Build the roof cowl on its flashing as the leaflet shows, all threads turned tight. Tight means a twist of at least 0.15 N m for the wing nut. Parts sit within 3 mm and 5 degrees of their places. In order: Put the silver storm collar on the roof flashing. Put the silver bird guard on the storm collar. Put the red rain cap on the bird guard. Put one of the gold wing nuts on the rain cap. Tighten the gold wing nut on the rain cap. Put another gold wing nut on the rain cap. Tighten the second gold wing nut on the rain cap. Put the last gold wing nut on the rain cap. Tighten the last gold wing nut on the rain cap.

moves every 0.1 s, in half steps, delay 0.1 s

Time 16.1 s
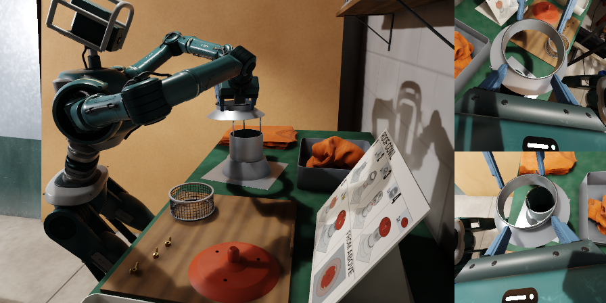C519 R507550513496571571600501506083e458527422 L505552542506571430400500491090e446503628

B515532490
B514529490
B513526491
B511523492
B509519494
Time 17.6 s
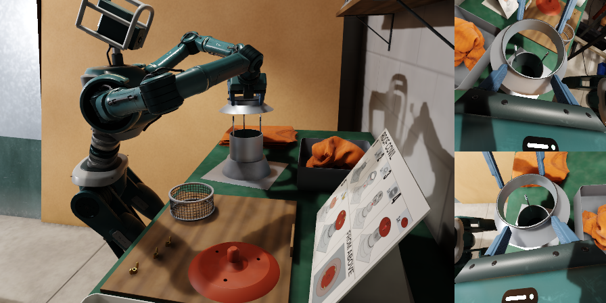C519 R515550532500571571600501500083e462527443 L516552561502571429400500497090e461503650

R493520522 L496510464494502502500
R493538522 L496526464
R493556526 L494542468
R492564530 L494558472
R492566530 L494564472
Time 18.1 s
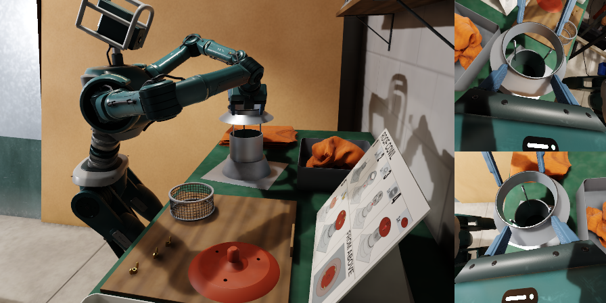C519 R516560531499570571600501500083e461531442 L516560559502570429400500497090e463506650

R492562530 L494564472
R490554530 L494556472
R490538530 L494540472
R492522530 L494524472e515512485
R492508530 L494510472e511504485
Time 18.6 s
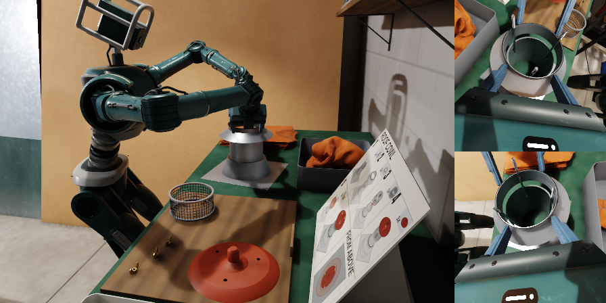C519 R516575531499571571600501500083e461537441 L516574559502570429400499497090e467513651

hold
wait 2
R492498530 L495500474
R494500532 L495504474
R494504532 L497508476
R494504532 L495510474
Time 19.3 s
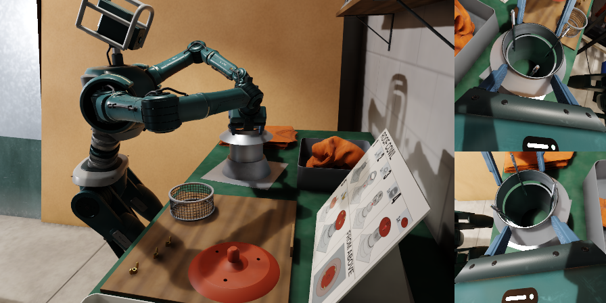C519 R516576531499571571600501500083e461538441 L516576559502570429400500497090e467514651

R492506530 L496510472
R492506530 L496508472
R492504530e510500509 L496506472
Re510498509
hold
